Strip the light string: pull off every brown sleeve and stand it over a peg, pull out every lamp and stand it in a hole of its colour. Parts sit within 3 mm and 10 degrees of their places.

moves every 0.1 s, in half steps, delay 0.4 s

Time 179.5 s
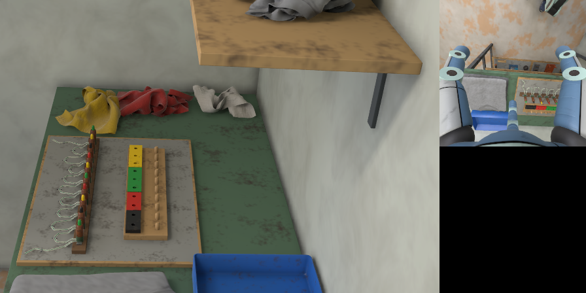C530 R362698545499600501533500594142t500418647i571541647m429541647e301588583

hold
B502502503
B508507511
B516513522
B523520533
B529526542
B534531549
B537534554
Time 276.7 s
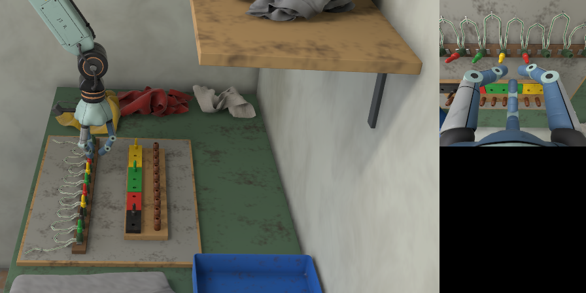C530 R438738651501600499542500591020t500482647i516509647m485509646e385607639

R500500500
hold
R500506500
R500518500
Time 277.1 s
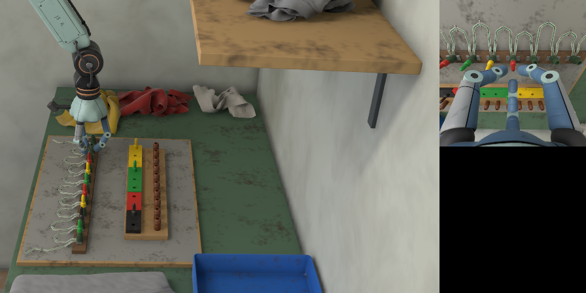C530 R434739655500600500542500591020t500482647i516509647m485509646e384607642

R500530500
R500540500
R500538500t500505500i495497500m504498500
R500526500
R500516500t500505500m504498500
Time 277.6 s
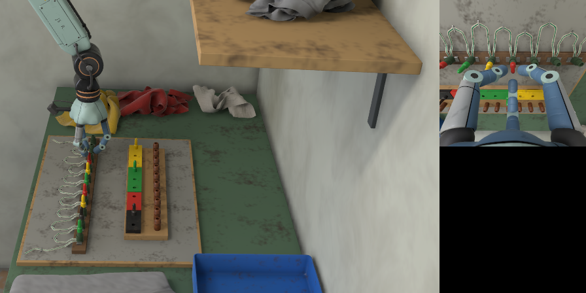C530 R434741655500600500542500591020t500482647i516509647m485509646e385608642

Rt500505500i495497500m504497500
Rt500505500i497498500m504497500
Rt500500499i499500499m504497500
Rt500505497i493496496m506497497
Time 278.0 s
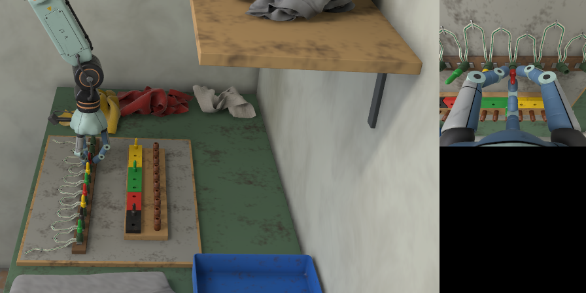C530 R434748655500600500542500591013t500486647i512507647m487508646e389612643

Rt500513492i482490488m515491489
R500498500t500516491i479488486m518489486
R500494500m517490488
R500486500t500516491i480488486m518490487
R500476500t500518490i478487484m521488485
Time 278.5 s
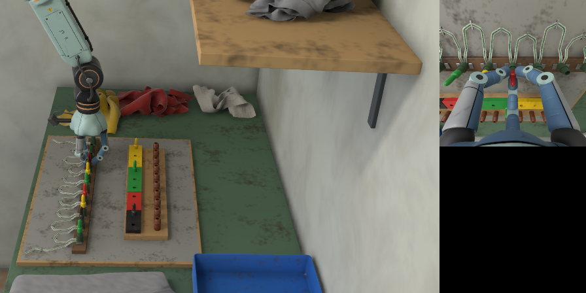C530 R434749655500600500542500591009t500487647i511506647m490506647e389613643

R498466500t500516491i479488486m519489487
R498464500t500514493i481489488m517490489
R509468493
R521480481
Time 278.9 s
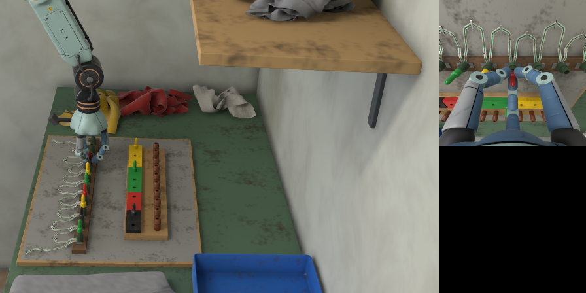C530 R435747655500600500542500591006t500489646i510506646m491506646e389612643

R538492466
R554502452
R564510444
R567512440
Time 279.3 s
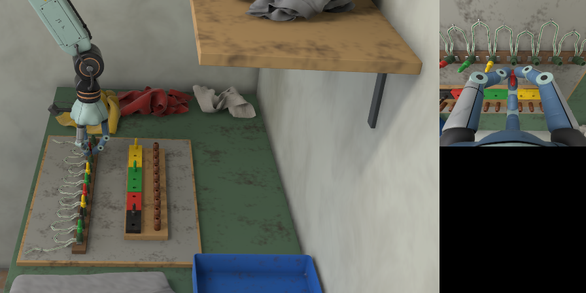C530 R436740654500600500542500591006t500489646i510506647m491505646e385608642

R565512440
R565510440
R564510442t500515492i481488487
R559512447
